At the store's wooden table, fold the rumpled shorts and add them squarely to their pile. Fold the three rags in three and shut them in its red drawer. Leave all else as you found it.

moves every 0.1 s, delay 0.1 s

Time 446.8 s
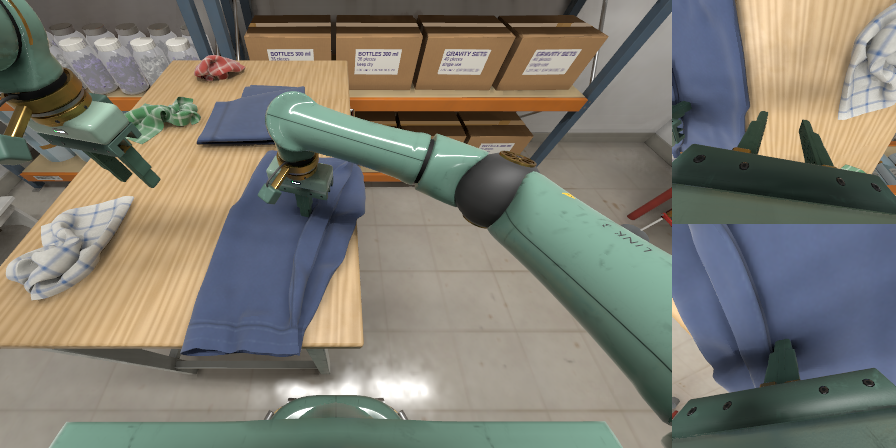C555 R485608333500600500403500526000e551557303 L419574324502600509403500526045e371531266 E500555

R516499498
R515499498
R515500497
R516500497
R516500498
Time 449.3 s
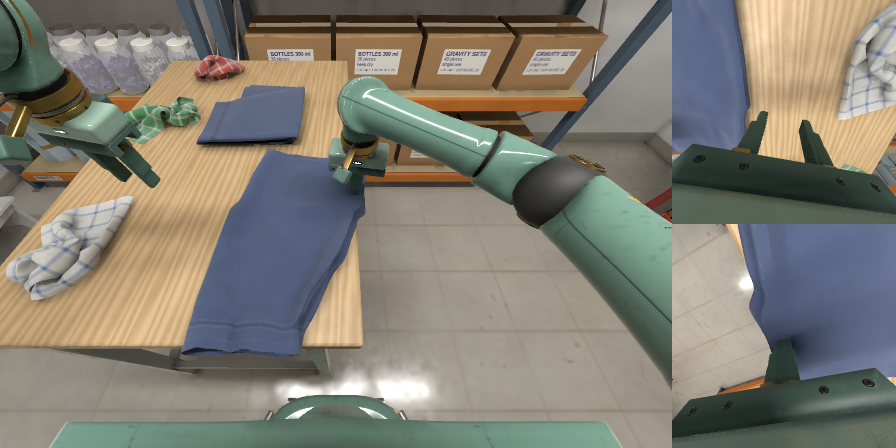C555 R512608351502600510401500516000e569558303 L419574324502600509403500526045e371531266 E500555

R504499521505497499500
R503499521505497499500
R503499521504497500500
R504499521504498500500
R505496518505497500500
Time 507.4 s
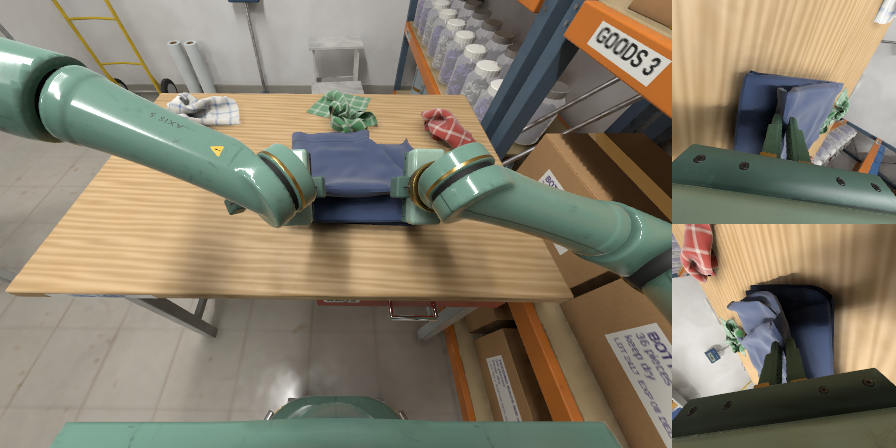C555 R532592335493574567499567426007e604570283 L486592334505574567497433574009e418521302 E500555

R500513492503500500500 L500513491502500500500
R500510495 L500510495502500500500
R500509496501500500500 L500510497e505505502
R500508497 L500509497501500500500
R500505498 L500505498
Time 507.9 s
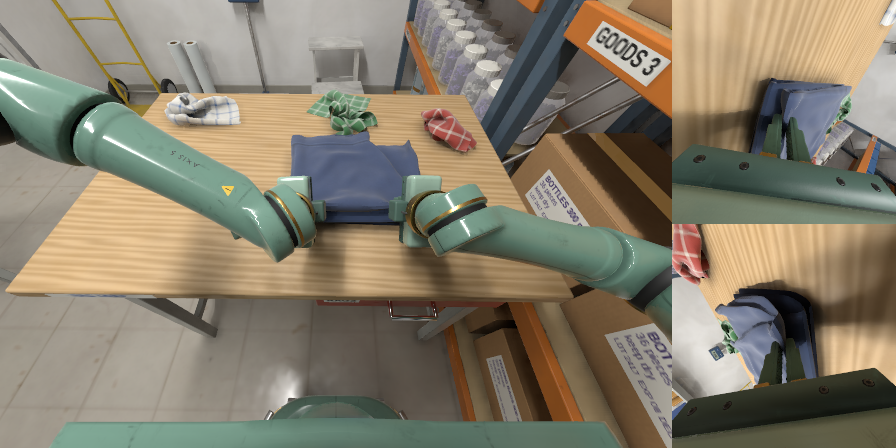C555 R532599331493571570498570429007e605574279 L486599330506571570497430571009e420526303 E500555

hold
hold
hold
R498497497500501500500 L497500497498501500500
R496494494 L495497496
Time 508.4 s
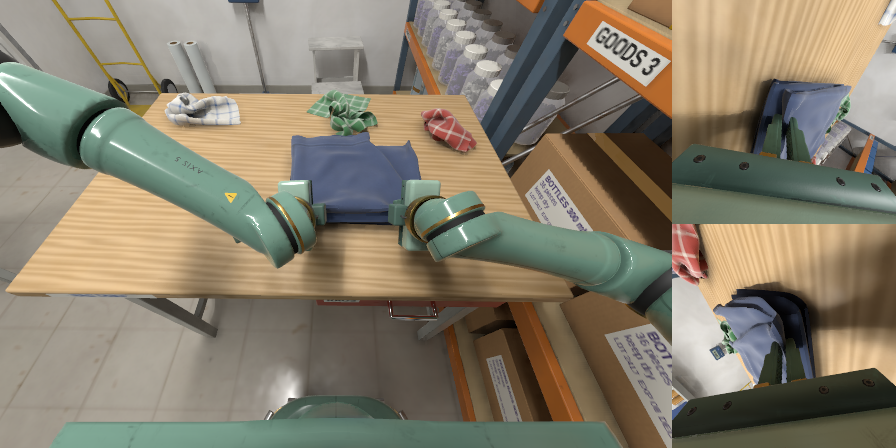C555 R532600331493570571498571429007e605575279 L486599330506570571497429570009e421527304 E500555

R496495495500501500500 L495497497499501500500
hold
hold
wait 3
R499501499
hold
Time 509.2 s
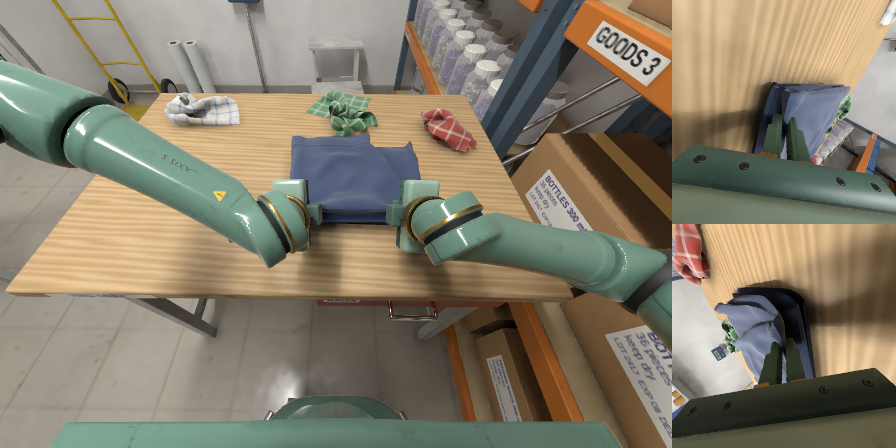C555 R531598329494570571497571430007e604576280 L485599329507570571498429571009e418526303 E500555

hold
hold
R500498501499500500508 L500498501500500500506
R500497503499500500523 L500497503500500500522
R500496504 L499495504
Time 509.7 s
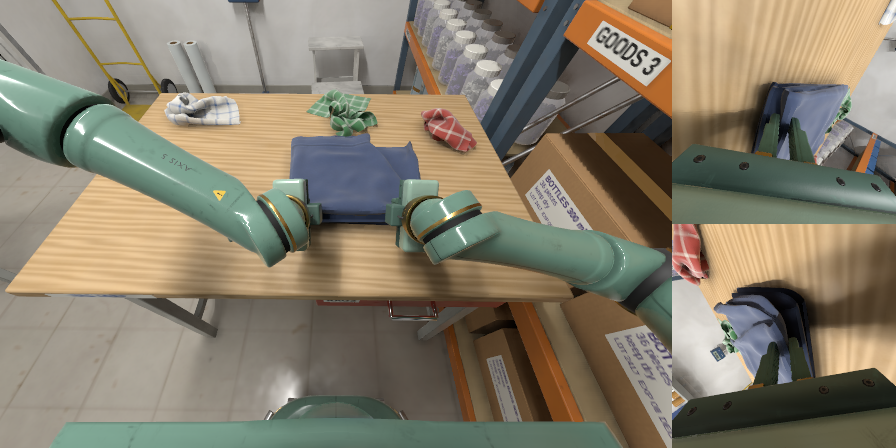C555 R531598330494571570497570429030e603575280 L485598330507570571498429570030e418525303 E500555

R500495503 L499497501
R500494496 L499495496
R500493488501500500504 L499494489500500500503
R500493485 L500493485
R500494485499501500500 L499493485499499500500
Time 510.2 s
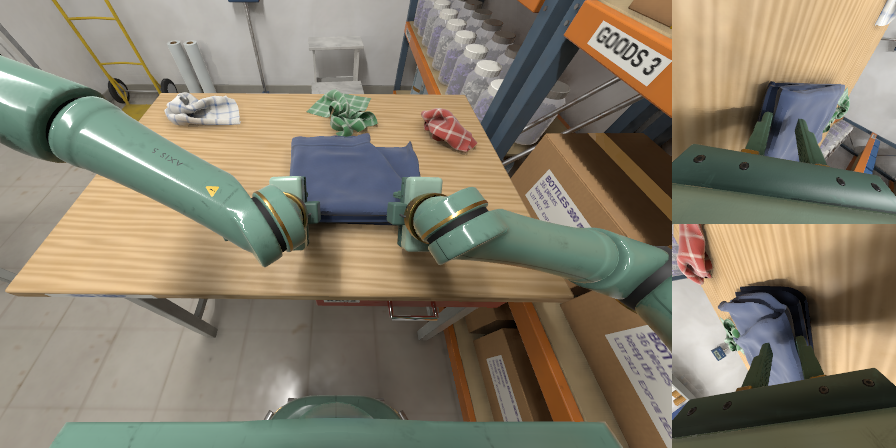C555 R531596327494570571497571429034e603575280 L484596327507571571498429571034e418524302 E500555

R502493489495504502500 L495492488496497498500
R504491493491508503503 L492491490493495496503
R505490495489510504500 L491491492491493496500
R506491495488510504500 L491491492491493496500
R506491494488510504500 L491490492491493496500
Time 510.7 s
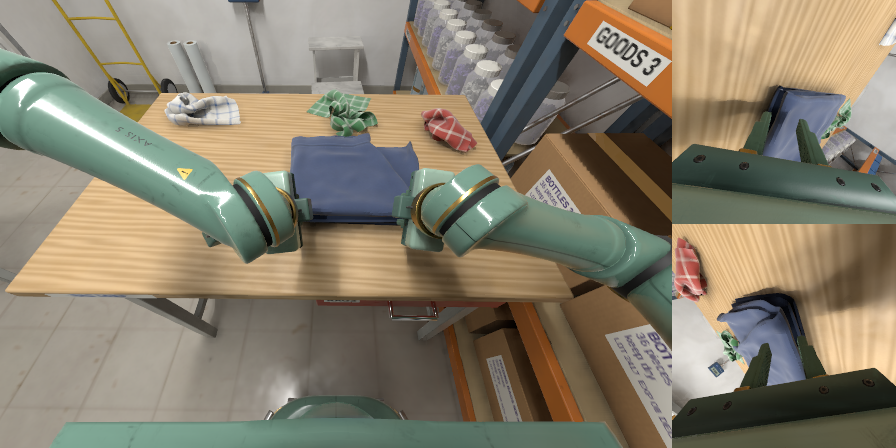C555 R533591322498579561485560422037e602573283 L481591322505578563488438577037e414519300 E500555

R505490494488510505503 L490490491491493496504
R505490494488510505500 L490490491491493495500
R506490495489510504500 L490491492491493495500
R509492499491511504500 L484492498493490496500
R513494504494513504500 L477494505494487496500
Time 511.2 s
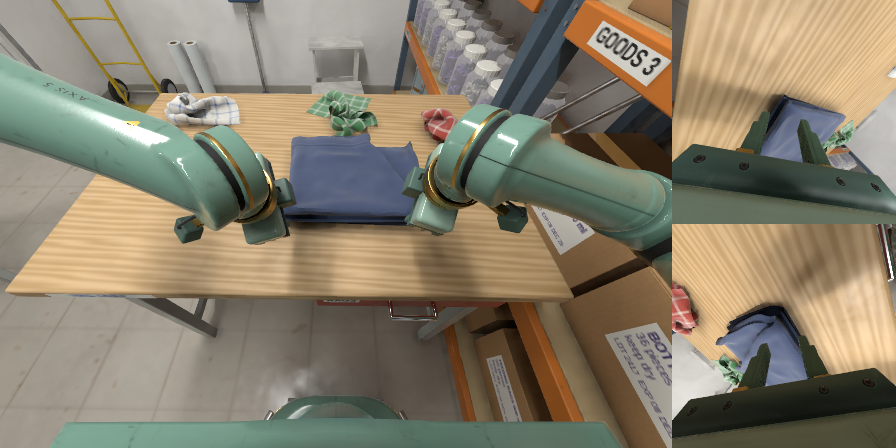C555 R536586320501591542462539416040e604559289 L474586318504587549469454583041e404514294 E500555

R515495506495514503500e508491497 L474495508494486495500
R500499499500500500503 L501500499500501500500
R500499500
hold
hold
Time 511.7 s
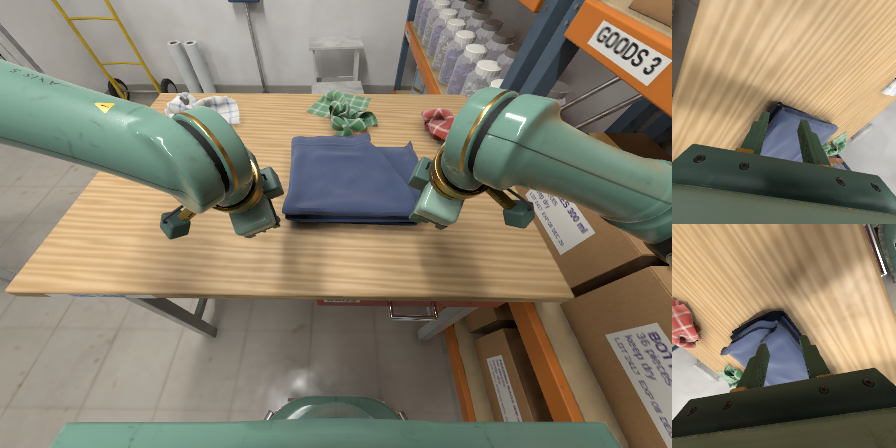C555 R538586320501592540458536417043e605558289 L471585318503588547465457583041e401514292 E500555

hold
R500499499500500500500
Re499504500
hold
R500501500e497508499
Re497507499
hold
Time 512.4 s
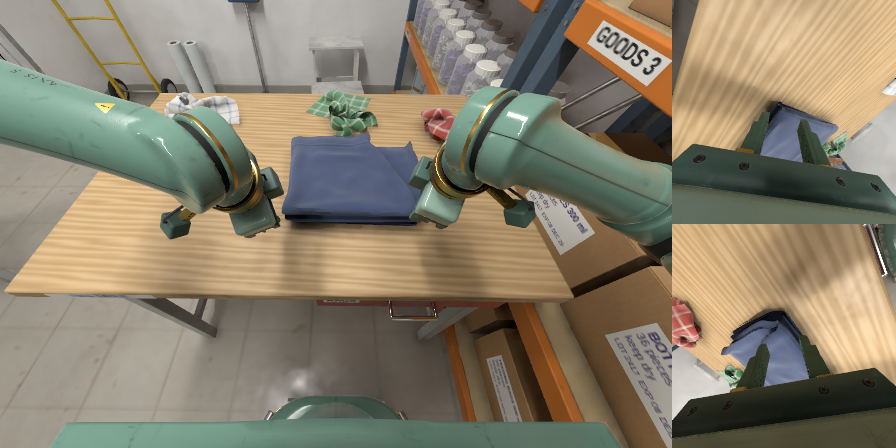C555 R538586320501592539458536417043e604560288 L471585318503588547465457583041e401514292 E500555

hold
hold
hold
E490497
E467490
E435481
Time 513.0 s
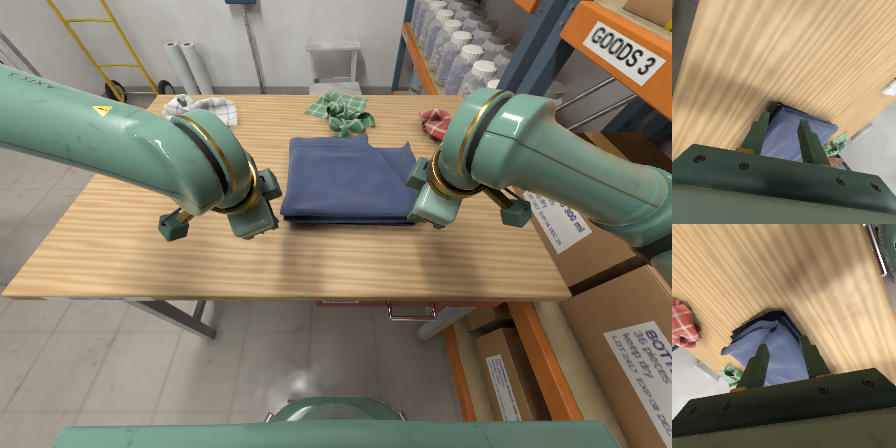C554 R536586321500592540460536416043e603561291 L469586318502588547463457582041e400514290 E499555

E403471
E377464
E360459
E354457
E361459
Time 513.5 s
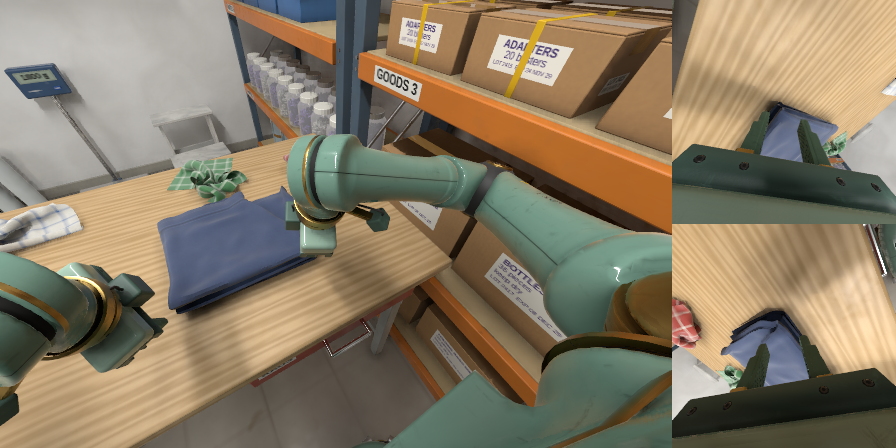C545 R480589323478592533513536408043e553564335 L427589284475588540424457548041e384517222 E465545

E379464
E407473
E442483
hold
hold
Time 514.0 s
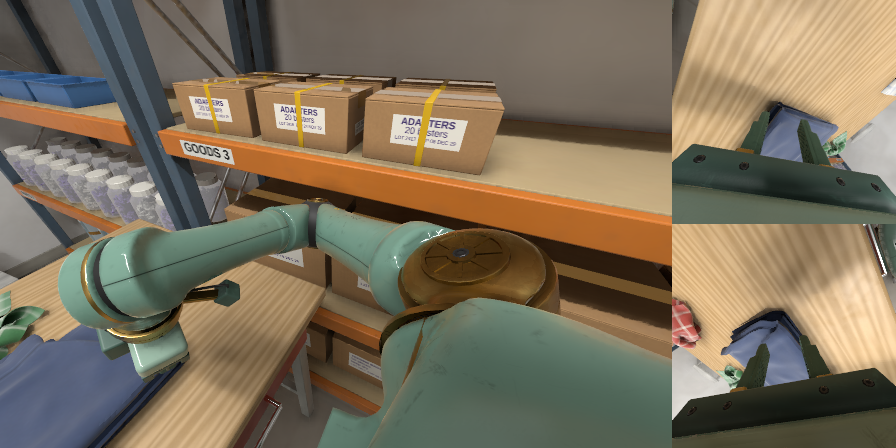C535 R434593297464592517560536428043e489568345 L409592235458588522410457501041e405521161 E433535

hold
hold
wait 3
E512503
E536508
E568515
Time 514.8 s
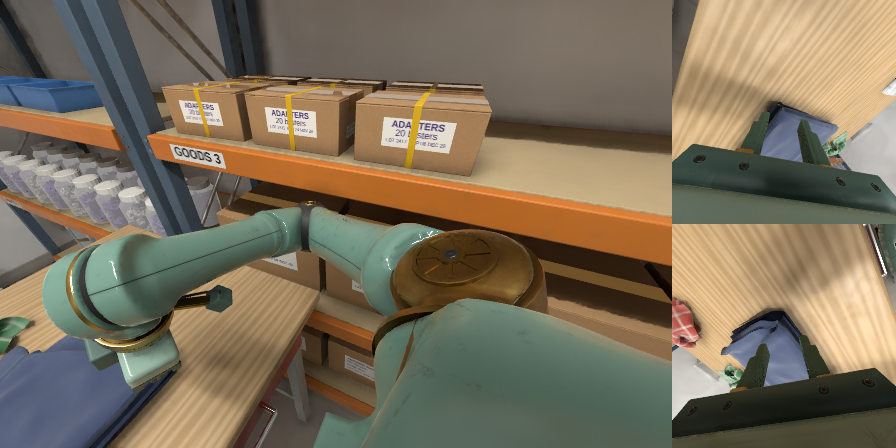C536 R436592299465592518557536427043e493567345 L409592238459588523410457503041e403521163 E435536

E600522
E626528
E641531
E646532
E638530
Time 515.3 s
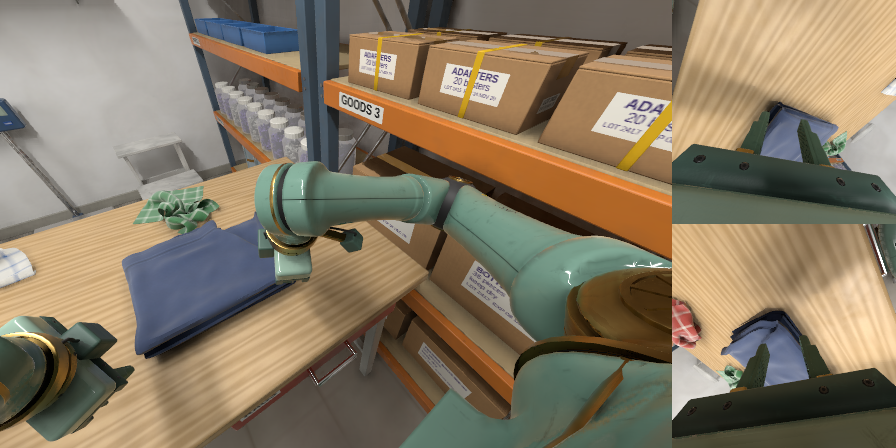C543 R485590324480592534508536407043e558565332 L430590287478588542426457552041e384518228 E468543

E619526
E590520
E555512
hold
hold
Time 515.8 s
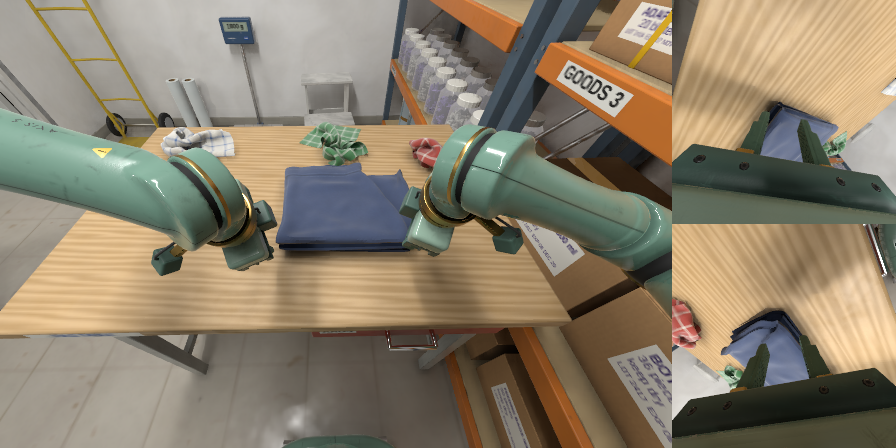C550 R537587319501592540459536417043e603562288 L470587317503588547464457583041e400516290 E499550

hold
hold
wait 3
B502502500
B506505500
B511509500
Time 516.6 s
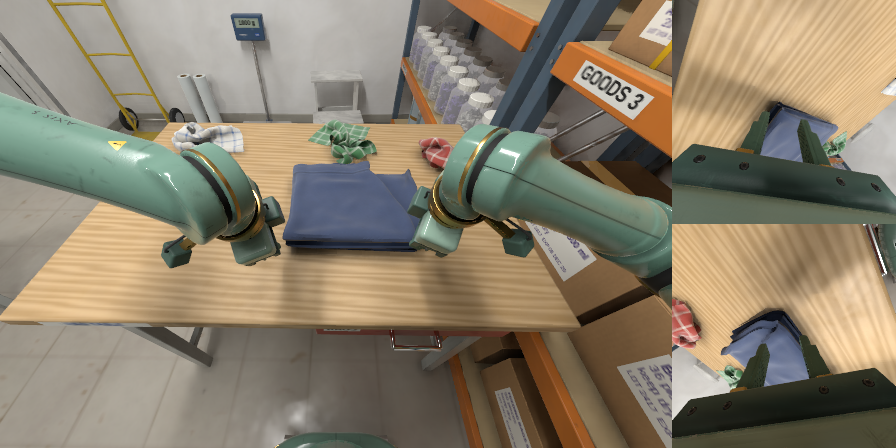C550 R538587319501592540458536417043e604562287 L471587317503588547465457583041e401516292 E500550

B515512500
B517515500
B519517500
B521518499
B522519499
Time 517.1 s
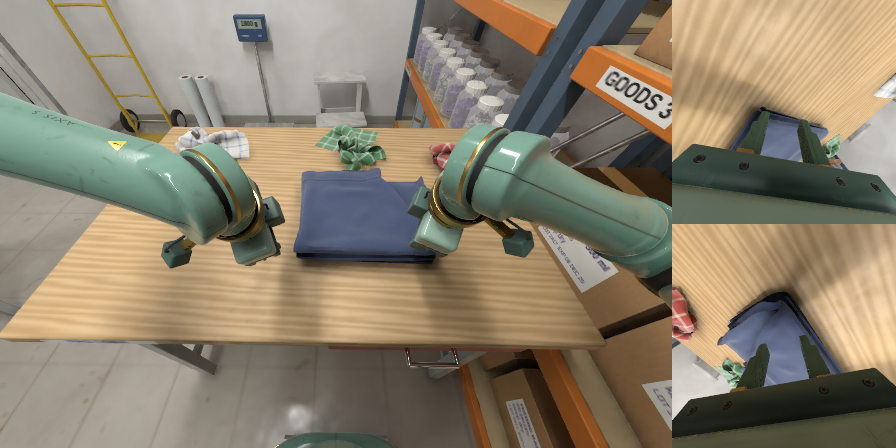C550 R538587319501592540458536417043e604562287 L471587317503588547465457583041e401516292 E500550

B521518500
B518515500
B515513500
B511510500
B507506500
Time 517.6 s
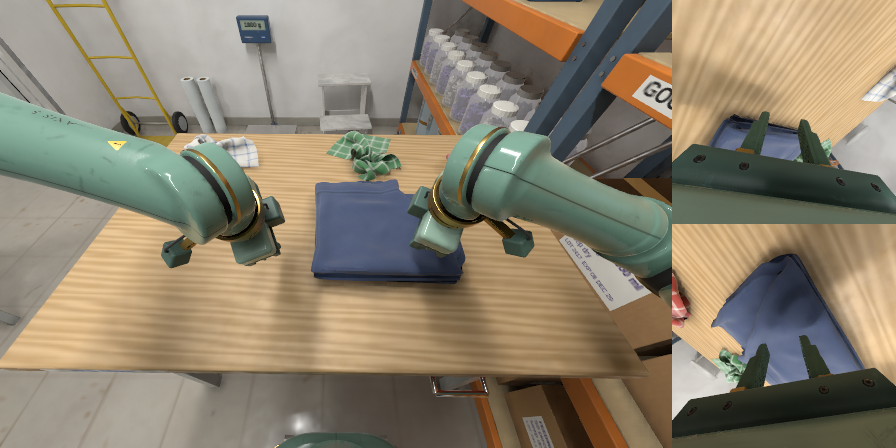C550 R538587319501592540458536417043e604562287 L471587317503588547465457583041e401516291 E500550

hold
hold
hold
hold
R506498509501507502500
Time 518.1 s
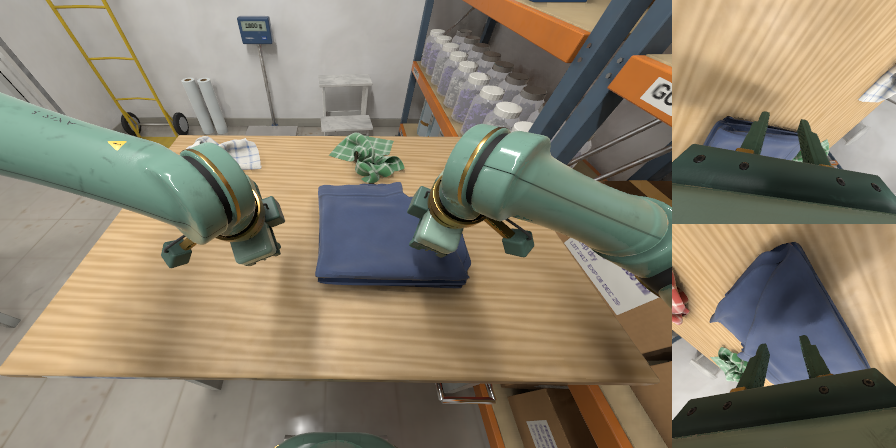C550 R538587319501592540458536417043e604562287 L471587317503588547465457583041e401516292 E500550

R512497519501513505500
R514496522501515506500
R515496522501516506500
R514496522502516506500
R514496522502516505500e501503498
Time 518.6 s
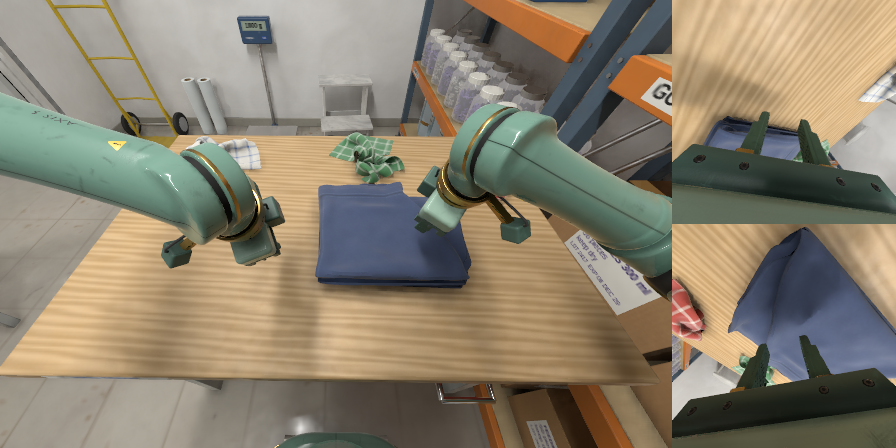C550 R544586328503592540438533429043e606562285 L471587317503588547465457583041e401516291 E500550

R514496522502516505500
R514496521501516506500
R514496521501516506500
R514496521502515505500
R514496522502515505500
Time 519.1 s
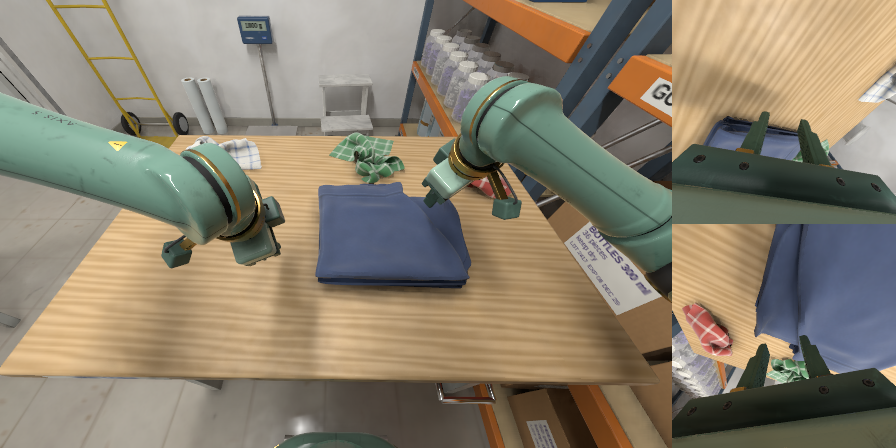C550 R552584342506591541414526455043e606562285 L471587317503588547465457583041e401516291 E500550

R515496522502516506500
R519497521503516505500e499503499
R524499519503515505500e502505497
R527500519503515505500
R527500520503516506500
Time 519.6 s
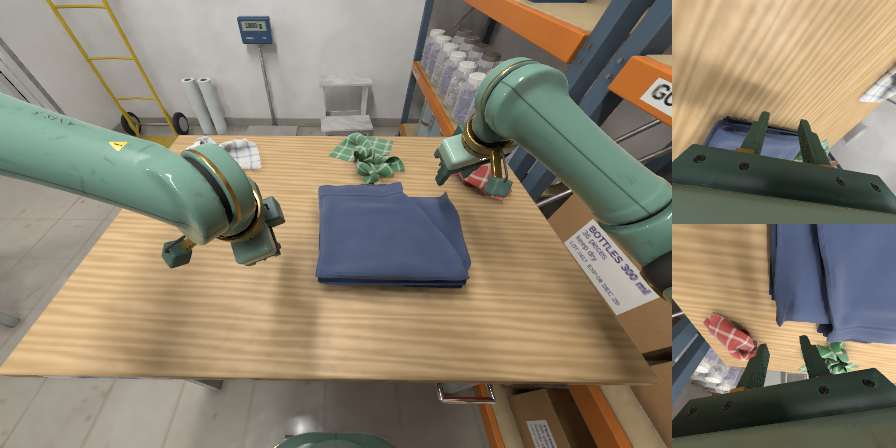C550 R563583354509590542403517484043e607563285 L471587317503588547465457583041e401516291 E500550

R527499520503516506500
R527499519504515505500
R527498519504516505500
R527499519503516505500
R527499519503516505500
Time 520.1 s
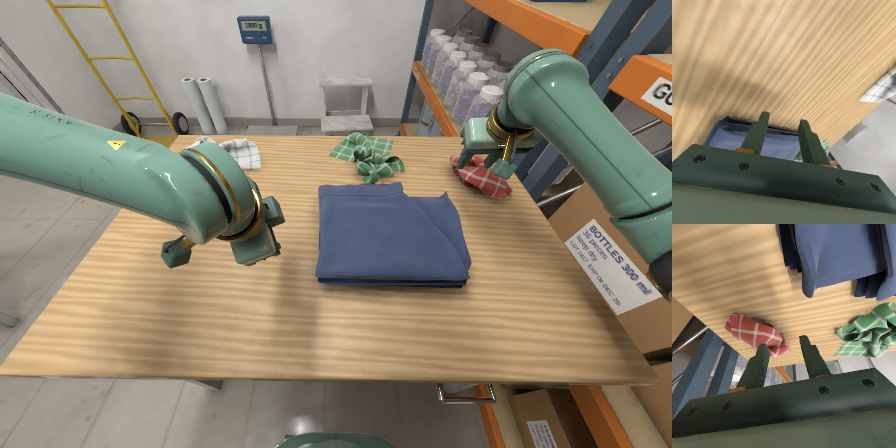C550 R578583365512589544401506515043e607562285 L471587317503588547465457583041e401516291 E500550

R525499518503514505500
R515499511503509503500
R505499503
hold
hold
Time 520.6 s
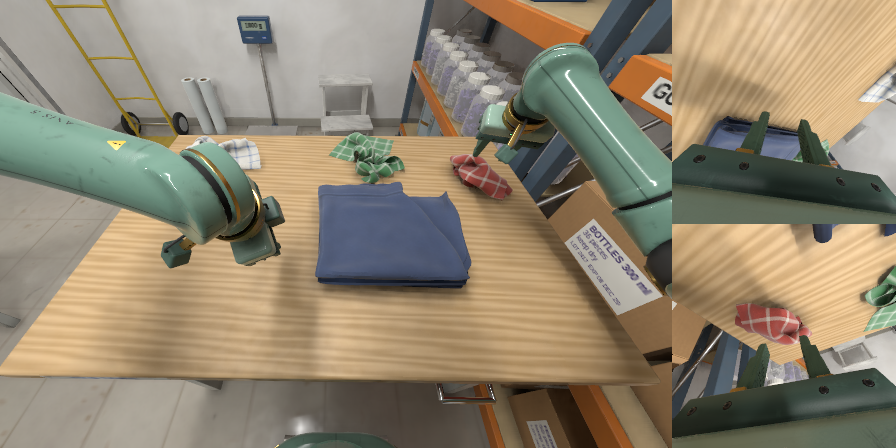C550 R587583371515588545405500532043e606562285 L471587317503588547465457583041e401516291 E500550

R507505497499493500503
R514511495498486500504
R516513494498484500500
R516513494498484500500
R516513494498484500500
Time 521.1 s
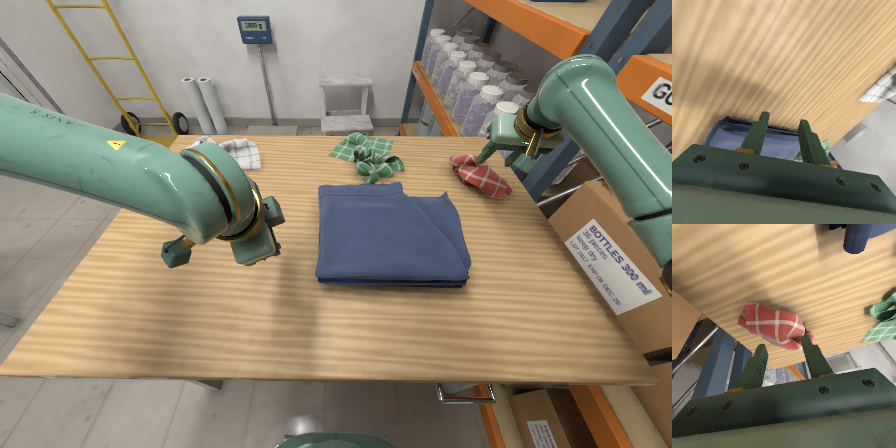C550 R592588369506589544401501512047e612564280 L471587317503588547465457583041e401516291 E500550

R516513493498484501503
R516514493498484500500
R516514494498486500500
R510515497498491500500
R505516501
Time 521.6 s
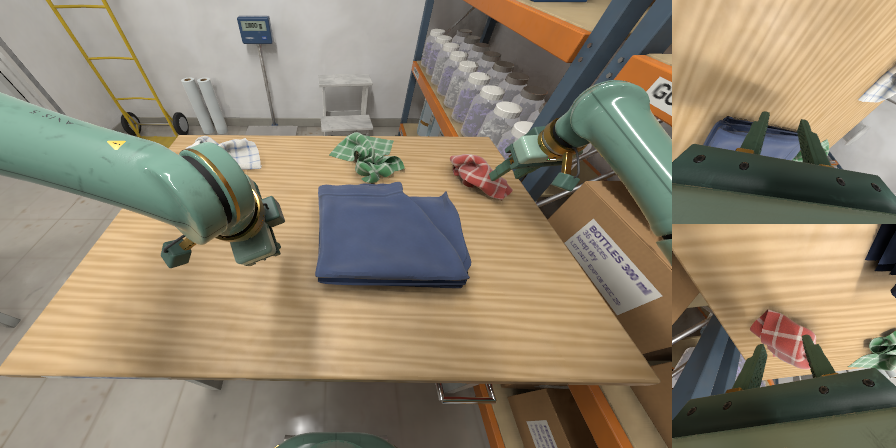C550 R600595366494591541401500486050e615565275 L471587317503588547465457583041e401516291 E500550

R501518502
R501517503
R501517503
R501516502
R501510501
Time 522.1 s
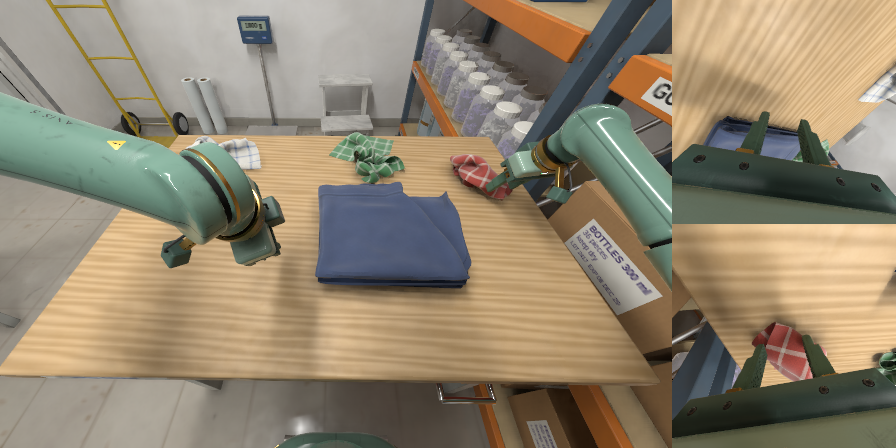C550 R602606368493592540402500483050e613569275 L471587317503588547465457583041e401516291 E500550

hold
hold
R500499499500500500490
R500499499500500500490
R500499499500500500493
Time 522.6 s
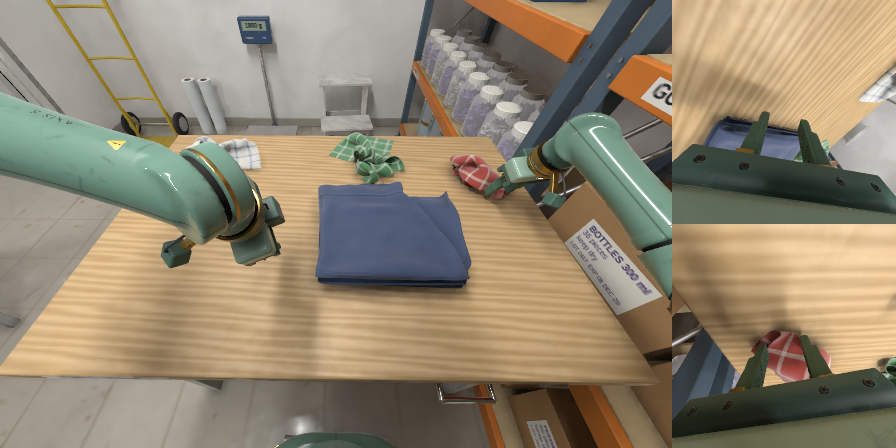C550 R602607368493592540401500483040e613569275 L471587317503588547465457583041e401516291 E500550

hold
hold
hold
R500499500500500500490
R500499500501500500490
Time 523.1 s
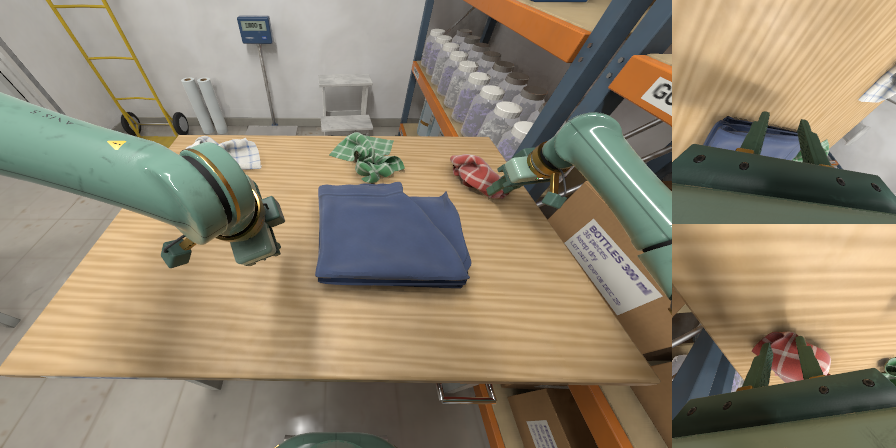C550 R602607368493592540401500483023e613569275 L471587317503588547465457583041e401516291 E500550

R499500500501500500494
R500500499500500500500
R500499499500500500497
hold
hold
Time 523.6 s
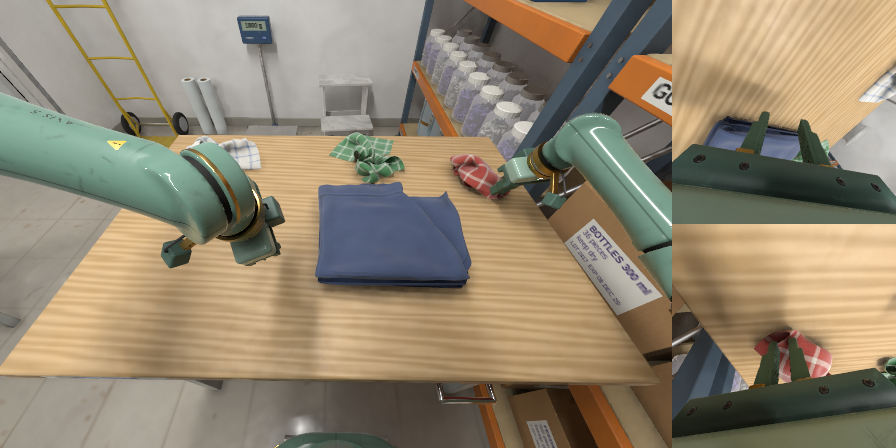C550 R602607368493591540401500483014e613570275 L471587317503588547465457583041e401516291 E500550

R500500500500500500493
R500500500500500500493
R500499499500500500495
R500499499
hold
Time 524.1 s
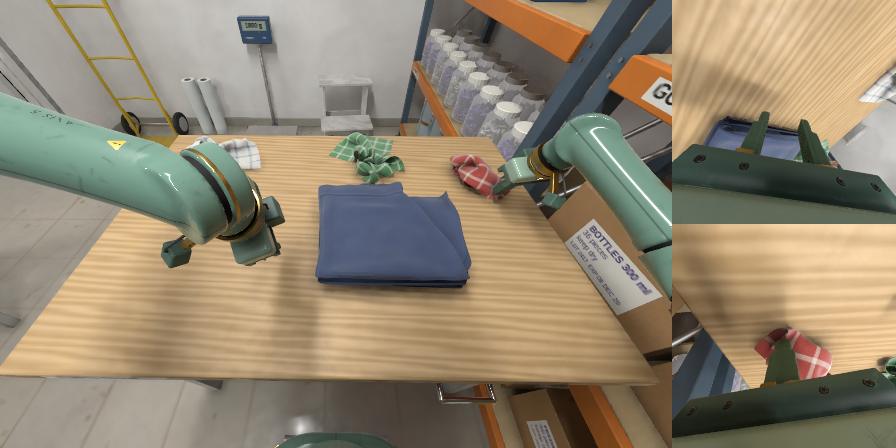C550 R602607368493591540401500483000e613570275 L471587317503588547465457583041e401516291 E500550

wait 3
R499497498500500500523
R499494497500500500540
R499493496500500500540
R499494496500500500540
R499500497500500500540
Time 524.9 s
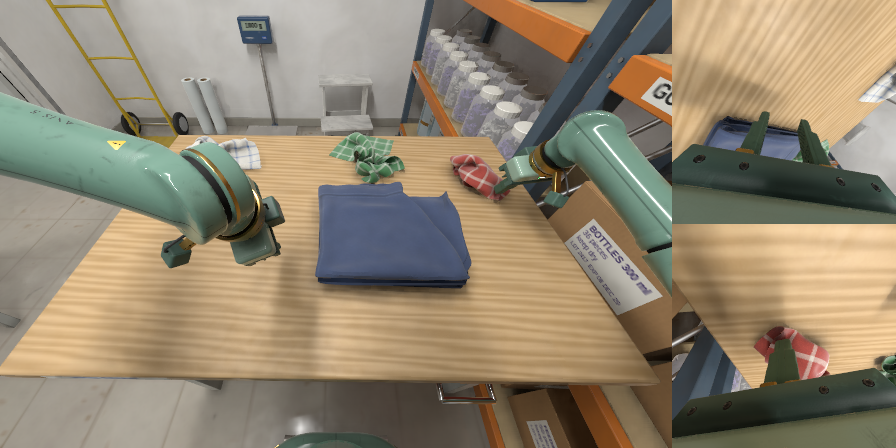C550 R602606367493591540401500483000e614569274 L471587317503588547465457583041e401516291 E500550

R499505498500500500515
R499508499
R499508499
R499508499
R499508499
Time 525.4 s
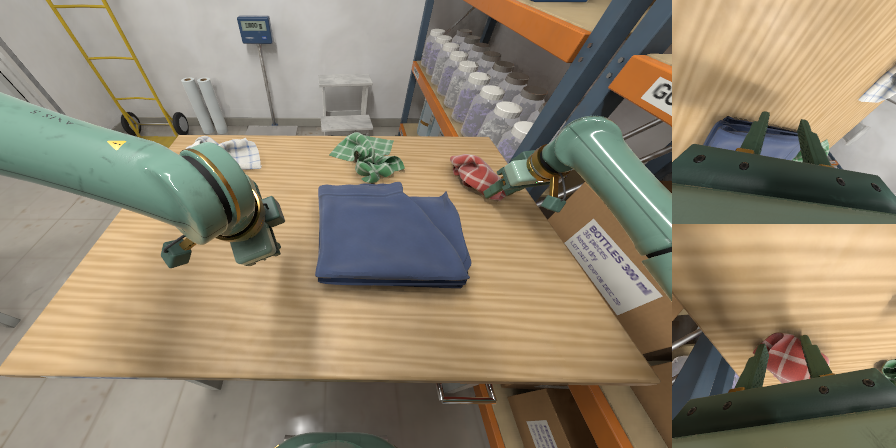C550 R601608366493591540401500483046e614570273 L471587317503588547465457583041e401516291 E500550

hold
R500501499
hold
R500500500500500500490
hold
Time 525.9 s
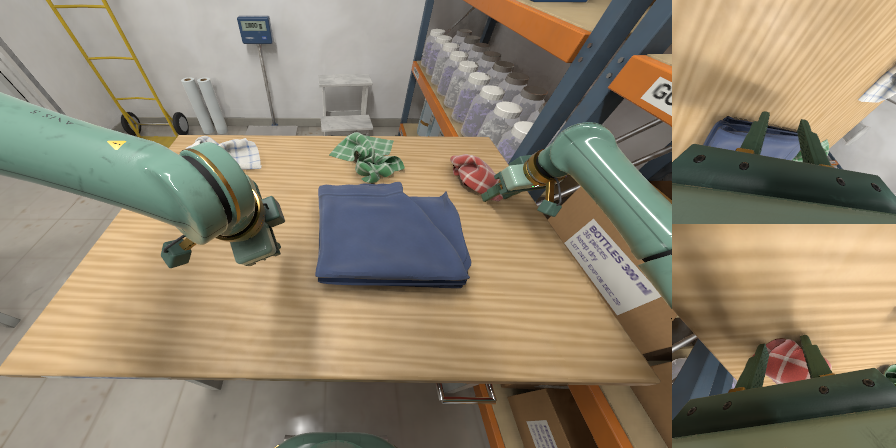C550 R601611366493591540401500483046e614571273 L471587317503588547465457583041e401516291 E500550

hold
R500500499500500500497
hold
hold
R500500500500500500490
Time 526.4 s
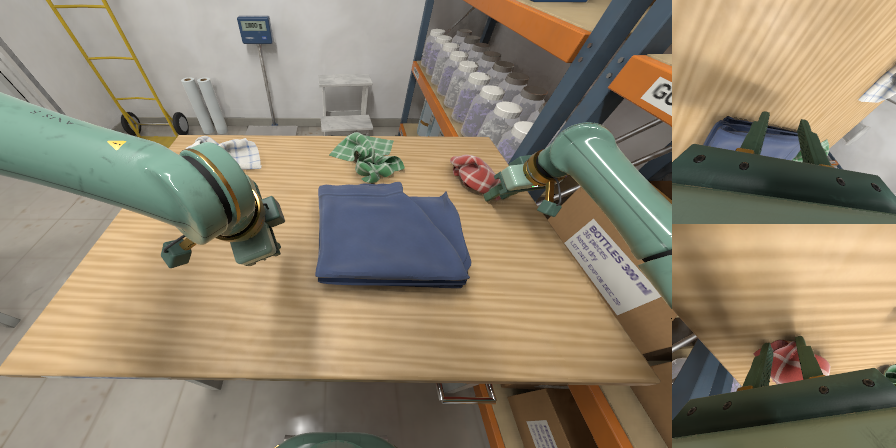C550 R601611366493591540401500483033e614571273 L471587317503588547465457583041e401516291 E500550

hold
hold
hold
R500500500500500500490
hold
R500500499500500500497
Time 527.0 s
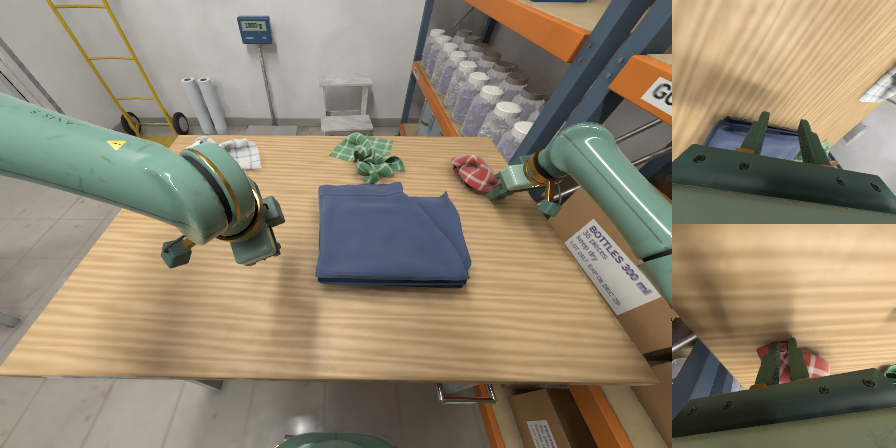C550 R601611366493591540401500483013e614571273 L471587317503588547465457583041e401516291 E500550

hold
hold
R500499500500500500495
R500500500500500500495
hold
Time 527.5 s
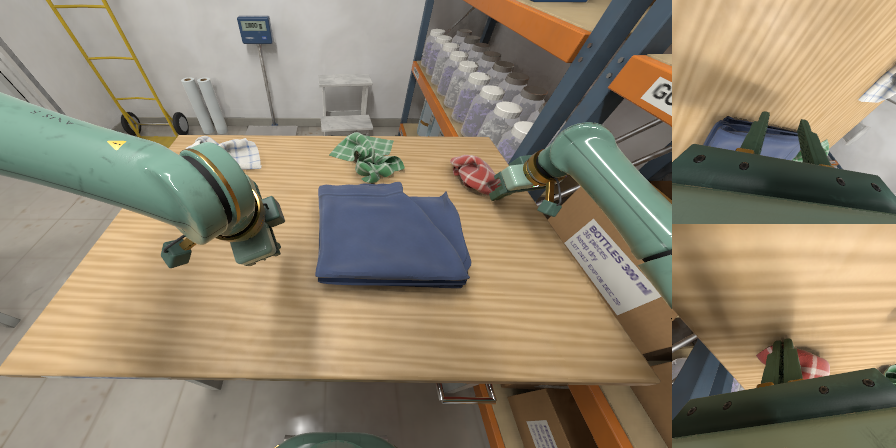C550 R601611366493591540401500483003e614571273 L471587317503588547465457583041e401516291 E500550

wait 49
R492488503499500500500
R484477507498500500500
R481473509498500500500
R480473508497500500500
R479472506
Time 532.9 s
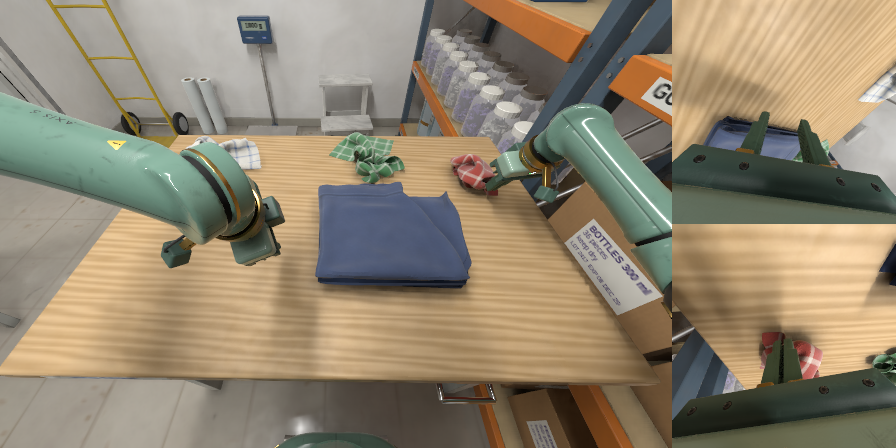C550 R596603368493592538401500483003e611568278 L471587317503588547465457583041e401515291 E500550

R478470506498500500500
R478469505
R478469505499500499500
R477469505499500499500
R477469505498500500500 L498499499499499500500
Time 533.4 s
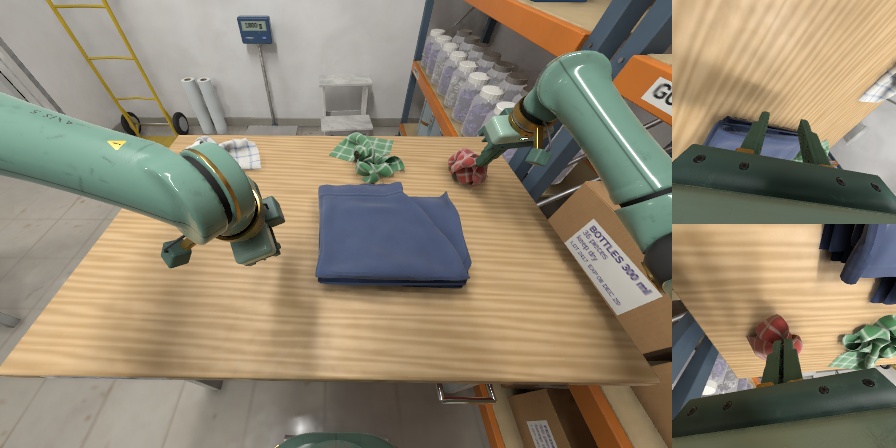C550 R582585372494594535401500483003e603558289 L471587317503588547465457583041e401516291 E500550

R479470500499499500500 L491496498496495498500
R480470495500498500500 L484494497494490497503
R480470492500497500500 L480493496492487496500
R481470492 L479492497492487496500
R481470493500498500500 L479493497492487496500
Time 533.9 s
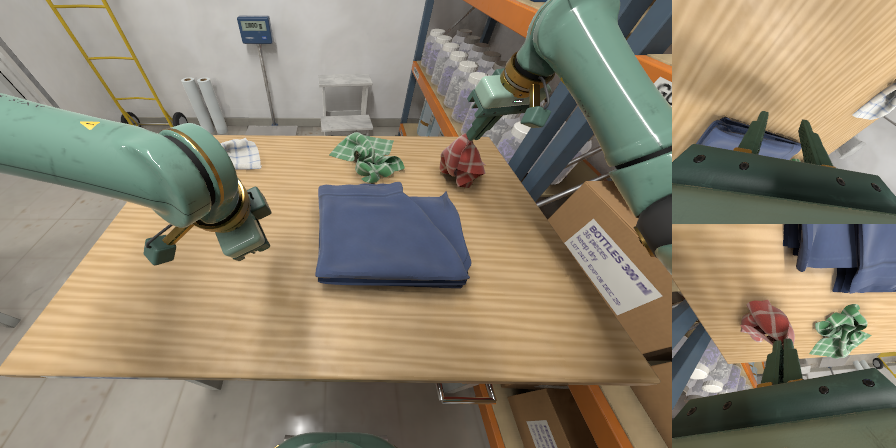C550 R572570371494594534402500481003e600551293 L465585316501592540453465581044e396514287 E500550

R481470493500497501500 L479493497492487497500
R480471493 L480492497491487497500
R480470493500498500500e489482507 L480492497491487497503
R481470493500497500500 L480493496492487497500
R481470492500497500500 L480493496493488497500
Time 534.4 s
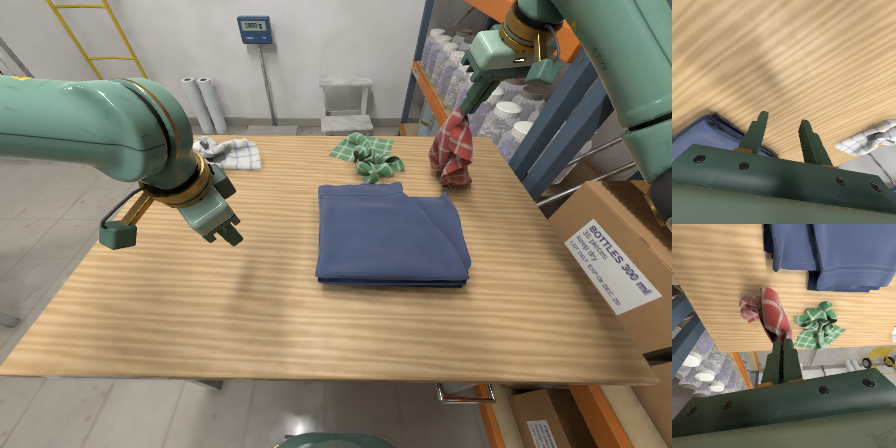C550 R561554368492594534403500477003e596542296 L454581315500597524432482571046e387513279 E500550

R478471488499498500500 L479495497495488497500
R475471484499497500500 L478498497498488498500
R475471483500497500500 L477500496500489498500
R475471483500497500500 L477500496500489498500
R475471482500497500500 L477500497500489499500
